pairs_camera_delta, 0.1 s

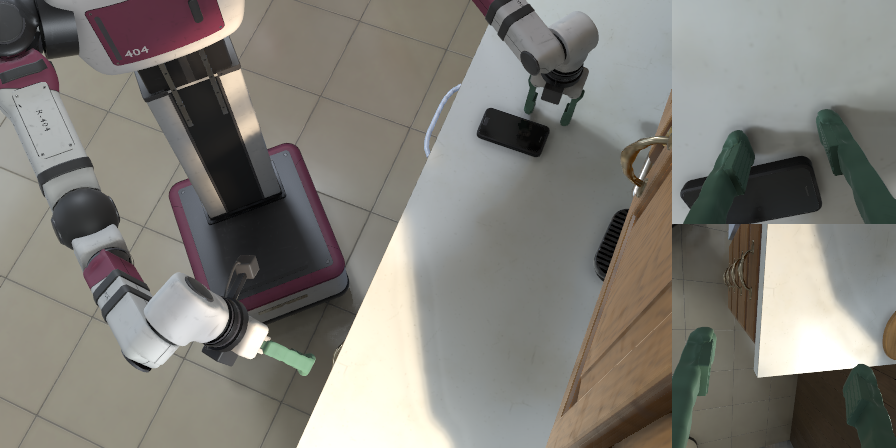R -85 170 1150, 46 34 82, 75 34 -56, 100. L 386 -207 1503, 6 42 90, 91 35 -22, 52. Camera 1355, -8 -38 -92

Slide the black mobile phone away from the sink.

R: position x=-1 y=-1 z=+0 rotation rx=-0.1 ry=+0.0 rz=+0.0 | L: position x=-28 y=-11 z=+7 rotation rx=-0.5 ry=-0.3 rz=-0.4
